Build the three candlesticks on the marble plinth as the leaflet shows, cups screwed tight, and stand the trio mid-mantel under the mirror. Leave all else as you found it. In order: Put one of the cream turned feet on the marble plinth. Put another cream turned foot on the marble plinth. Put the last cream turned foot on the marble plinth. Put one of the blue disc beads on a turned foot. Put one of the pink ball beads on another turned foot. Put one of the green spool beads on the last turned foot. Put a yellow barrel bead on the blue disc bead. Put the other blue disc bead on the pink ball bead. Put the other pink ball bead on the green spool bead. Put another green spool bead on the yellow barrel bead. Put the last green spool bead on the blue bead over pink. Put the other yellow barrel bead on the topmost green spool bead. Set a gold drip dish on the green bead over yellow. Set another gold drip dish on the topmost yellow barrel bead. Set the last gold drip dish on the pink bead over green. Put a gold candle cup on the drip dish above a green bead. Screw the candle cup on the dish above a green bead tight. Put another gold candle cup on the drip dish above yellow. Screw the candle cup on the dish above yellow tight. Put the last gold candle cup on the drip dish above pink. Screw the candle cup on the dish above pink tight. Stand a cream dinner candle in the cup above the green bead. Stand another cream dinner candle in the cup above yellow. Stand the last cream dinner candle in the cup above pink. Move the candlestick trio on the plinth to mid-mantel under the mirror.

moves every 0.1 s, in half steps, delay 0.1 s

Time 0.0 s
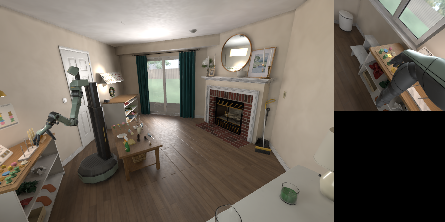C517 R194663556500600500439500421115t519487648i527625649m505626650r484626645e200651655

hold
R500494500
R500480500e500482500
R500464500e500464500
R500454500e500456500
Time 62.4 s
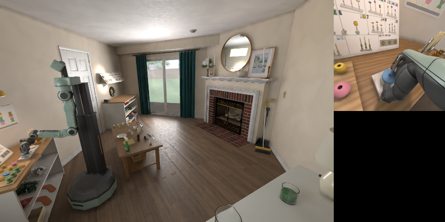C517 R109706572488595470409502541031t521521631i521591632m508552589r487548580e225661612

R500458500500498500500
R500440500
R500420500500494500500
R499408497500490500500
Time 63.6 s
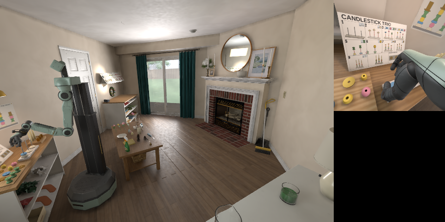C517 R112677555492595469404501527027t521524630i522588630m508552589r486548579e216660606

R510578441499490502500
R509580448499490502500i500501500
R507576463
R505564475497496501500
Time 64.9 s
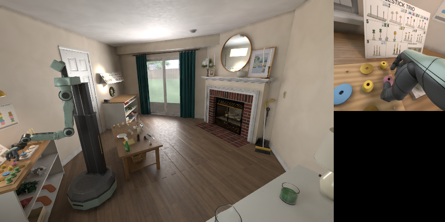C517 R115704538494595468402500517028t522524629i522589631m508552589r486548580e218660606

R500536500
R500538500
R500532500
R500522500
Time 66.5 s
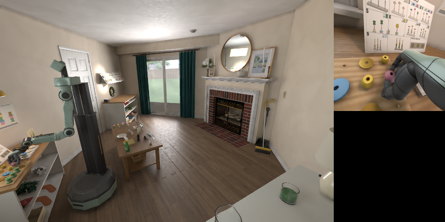C517 R115714539494595468402500517019t522529628i523581630m508552589r486548579e219660606

Rt501507498m500500496r500500496
R500494500t501508498i502491498m500500496r500500497
R500484500m500500496r500500497
R500472500i501491497m500500496r500501497
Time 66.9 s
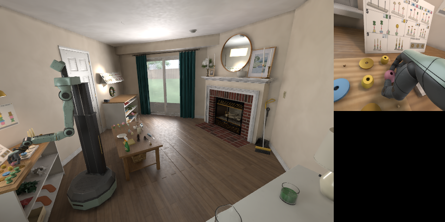C517 R115713539494595468402500517017t523531629i523580630m508552583r486548574e219660606

R501462503m500500496r500501497
R498442508500502500500
R496426516500504500500m500501497r500501497
R490416529500506500500
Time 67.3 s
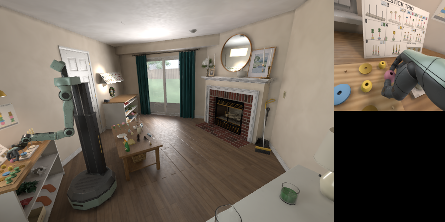C517 R115702540494595468402500519017t523531629i523580631m508552578r486549571e219660606

R487416543501506498500
R482416552501508498500t500508497m500501499r500502498
R482420556500510500500
R480428564500510500500
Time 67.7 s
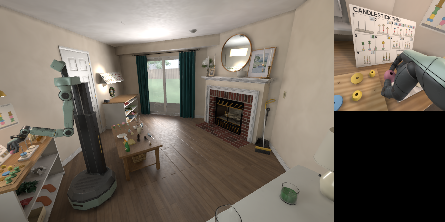C517 R112684549492594468403500524017t523531629i523580631m508554576r486552567e217660606

R477436574501510498500
R473446581501510498500
R471456587500510500500
R471466592502510501500
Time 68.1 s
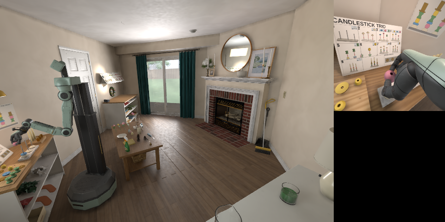C517 R106671566490594469405500531017t523531629i523580631m508554576r486552567e213659607

R471472592503510499500
R473476588501508498500
R473480584500508500500
R478486568502508501500
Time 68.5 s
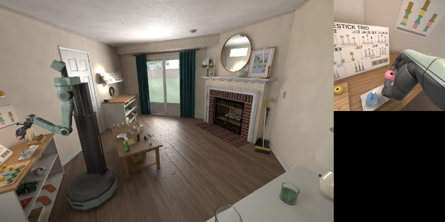C517 R100665586488594469407501537017t523531629i523580631m508554576r486552567e208658609

R486496549502506501500
R493510528
R496516511
R498512503
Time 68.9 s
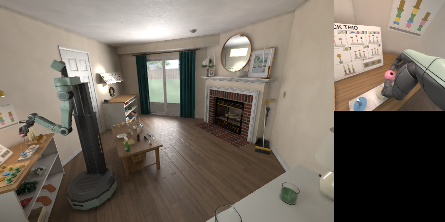C517 R097665595487594470408500540017t523531629i523580631m508554576r486552567e207658611

hold
hold
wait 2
R500506500
R502510501
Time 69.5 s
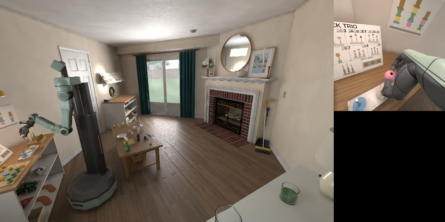C517 R097666595487595470409500540017t523531629i523580631m508554576r486552567e207658612

R502512501
R500512500
R500516500
R500522500
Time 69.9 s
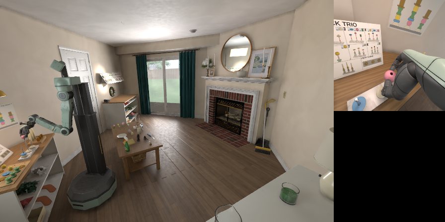C517 R097669596487595470409500540017t523531629i523580631m508554576r486552567e209659612

R500536500
R500550500
R500560500
R500562500
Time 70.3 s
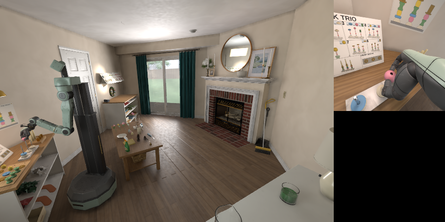C517 R097677596487595470409500540017t523531629i523580631m508554576r486552567e212659612

R502564501
R502564501
R500564500
R501562498
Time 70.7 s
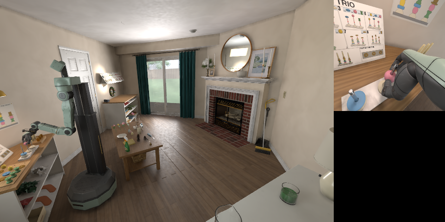C517 R097691596487595470408500540017t523531629i523580631m508554576r486552567e217660613

R500548500
R502534501
R502522501
R500516500t500506498i501493498
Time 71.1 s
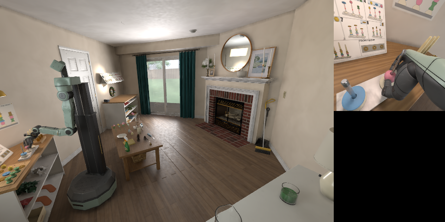C517 R097702596487595470409500540017t522531629i523580631m508554576r486552567e219660613

R500508500t500502499i500498499
Rt500499500i500501500
hold
R500500500t500499500
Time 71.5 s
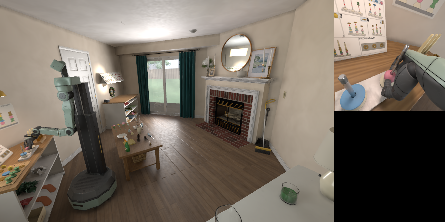C517 R097704596487595470409500540018t522530629i523581631m508554576r486552567e219660613

Rt500499500i500500499
Rt500496500i500503499
Rt500493500i499507500m500499504r500498504
Ri499506500m500500507r500498506
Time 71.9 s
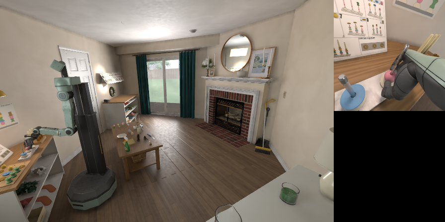C517 R097704596487595470409500540021t522528629i523583630m508554576r486552567e219660613

Rt500499499m500500507r500499506
Rm500500507r500499507
Rm500499506r500499506
Rt500501500i500499500m500499505r500499505
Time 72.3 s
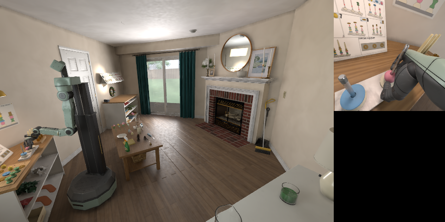C517 R097704596487595470409500540028t522524629i522589630m508554585r486550575e219660613

hold
hold
R500490500
R502478501
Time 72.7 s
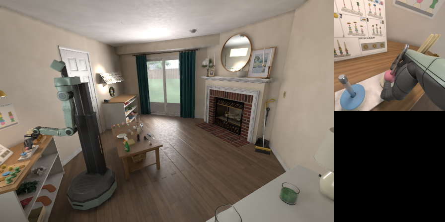C517 R097704596487595470409500540026t522525629i522588630m508553589r486549579e219660613

R502462501
R508452502
R525456512
R544470520500496500500
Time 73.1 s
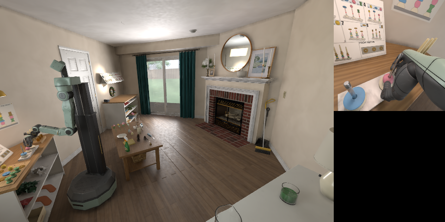C517 R098696596486594470409500541026t522525629i522588630m508553589r486549580e219660613

R558478519500494500500
R568482511500494500500
R573488481501494498500t500501500i500499500
R574492450501494498500
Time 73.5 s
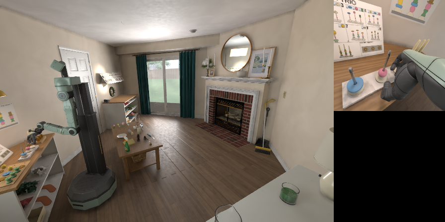C517 R110691600487594470407499538026t522525629i522588630m508553589r486549580e230661614

R569494431498492499500
R563498421498492499500
R555502414499494497500
R551502409499494497500
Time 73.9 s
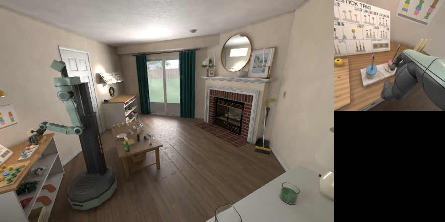C517 R125689586488595470406499533025t522526629i522587630m508553589r486549580e242660617

R546504407498492499500
R543506405498492499500
R538508404498492499500
R533510401498492499500
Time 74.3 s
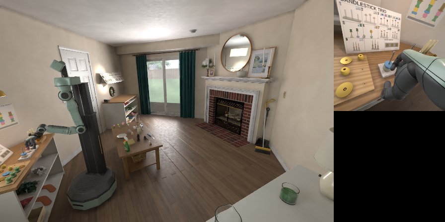C517 R136690566490595470404499529025t522526629i522587630m508553589r486549580e243659622

R528512401498492499500
R523512398498492499500
R519514398498492499500
R518516400498494499500
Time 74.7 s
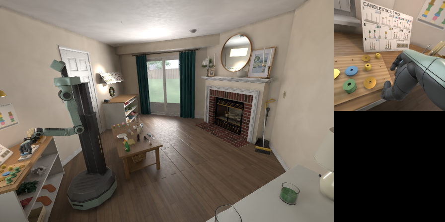C517 R142692545491595469403499524025t522526629i522587630m508553589r486549580e235660620

R517516401498494499500
R516516406499492497500
R512524426
R508532449498496499500
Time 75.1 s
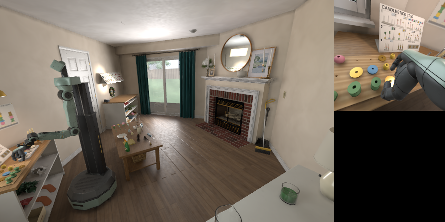C517 R146696523493595469402499519025t522526629i522587630m508553589r486549580e227661610

R504532472
R501524489
R501514498
hold
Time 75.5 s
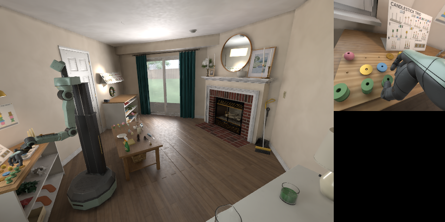C517 R147702515494595468402500518025t522526629i522587630m508553589r486549580e225660606

hold
hold
hold
R499506502
R499514502
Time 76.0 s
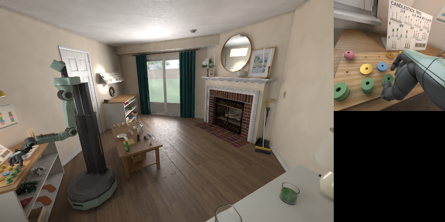C517 R147703516494595468402500518025t522526629i522587630m508553589r486549580e225660606

R500520500
R500522500
R500520500
R500514500
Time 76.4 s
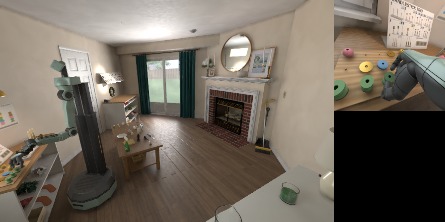C517 R147708516494595468402500518025t522526629i522587630m508553589r486549580e225660607

R500508500
hold
hold
Rt500502500i500498500
Rt500505500i501495500
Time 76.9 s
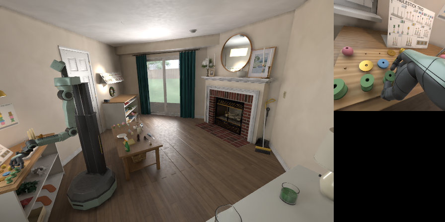C517 R147709516494595468402500518025t522526629i522587630m508553589r486549580e225660607

hold
Ri501495500
Rt500502500i500495500
Rt500497500i499500500
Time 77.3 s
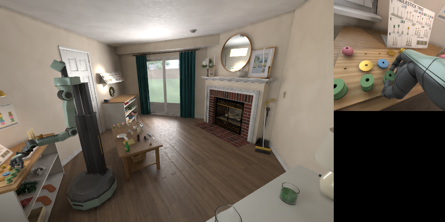C517 R147709516494595468402500518018t522530629i523581630m508553589r486549580e225660607

Rt500501499i500498499m500500499r500500499
Rt501505498i501495497m500500496r500500496
Rt501508498i502492497
R500492500i501493497m500500496r500500496
R500482500t500508498i501491498m500500496r500500497
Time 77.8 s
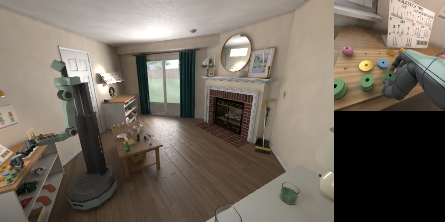C517 R147709516494595468402500518016t523531628i523579630m508553586r486549576e225660607

R502470501m500500496r500500497
R501458503m500500496r500501497
R494450515m500500496r500501497
R485444531500502500500
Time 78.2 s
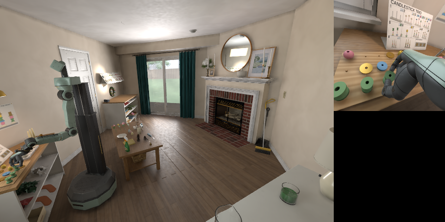C517 R147703516494595468402500518015t522532629i523579631m508553581r486549572e225660607

R474450554500504500500i502491496m500500497r500501497
R465458579500506500500
R460464590500506500500m500501498r500501498
R459466589500506500500
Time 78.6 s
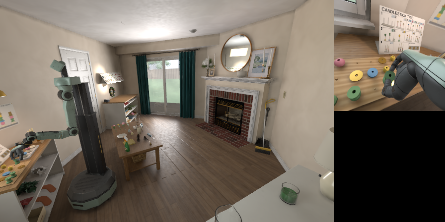C517 R142692527493594468402500520015t522532629i524579630m508553577r486551569e227661610

R459466589502506501500
R459466589502506501500
R460466590502506501500
R460466590502506501500
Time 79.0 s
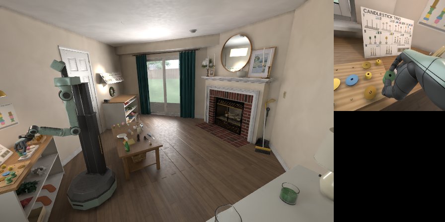C517 R133684547492594468403500524016t522532629i524579630m508554576r486551568e230661614

R459466589502506501500
R459466589502508501500
R459464589502508501500
R459464589500506500500
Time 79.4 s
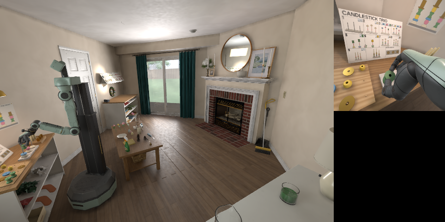C517 R124677567491594468404500528016t522532629i524579630m508554576r486551568e230661614

R457466588500506500500
R454470589503506499500
R450476589503506499500
R445482586502508501500
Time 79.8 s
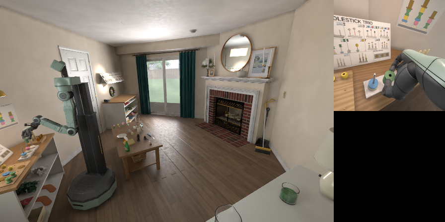C517 R114669587490594468405501532016t522532629i524579630m508554576r486551568e223660613

R438490582502508501500
R432498579502506501500
R429506572502506501500
R428514567502508501500
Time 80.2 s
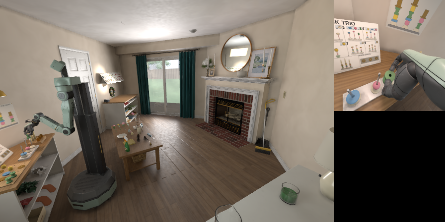C517 R101667606488594469407501536016t522532629i524579630m508554576r486551568e210659614

R437516554
R452518540502504501500
R473522524
R491522508
